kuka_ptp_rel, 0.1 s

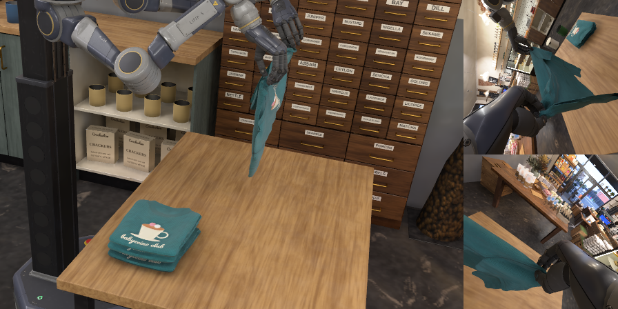R joints 20 81 -43 69 39 -95 26, 650 -158 1208, 1 0 -100, 100 2 1, 2, tips 16 42 121, 20 59 125, 4 59 124, -13 55 122, -28 56 109. L joints 42 86 -60 68 97 -72 -66, 643 197 1210, 48 0 -88, -16 98 -8, 0, tips 16 -43 122, 21 -58 126, 4 -54 124, -12 -52 122, -27 -53 109. Torso joints 663. Base. Camera 884 -1492 1642, -20 87 -44, 96 27 9

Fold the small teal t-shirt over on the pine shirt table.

R: PTP_REL {A1 -0.11, A2 0.04, A3 -0.01, A4 -0.31, A5 -0.04, A6 0.19, A7 -0.09}
R: GRIP(0.0)
L: PTP_REL {A1 0.35, A2 -0.97, A3 0.45, A4 0.61, A5 -0.07, A6 0.57, A7 -3.10}
